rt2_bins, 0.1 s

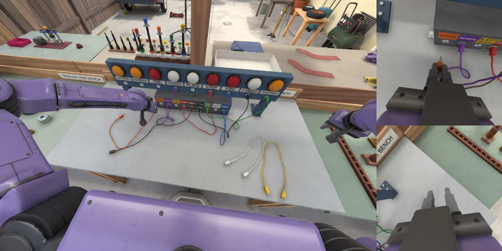R 471 -544 183, 39 -32 -86, -64 -77 0, 29. L 569 262 74, 49 -4 -87, -10 -100 -1, 12. Base. Head 7 56. Camera 120 8 624, 55 7 -83, 12 -99 0

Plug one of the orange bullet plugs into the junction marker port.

0 128 128 128 128 128 128 176 134 127 126 128 128 131 254 128 128 128 128 128
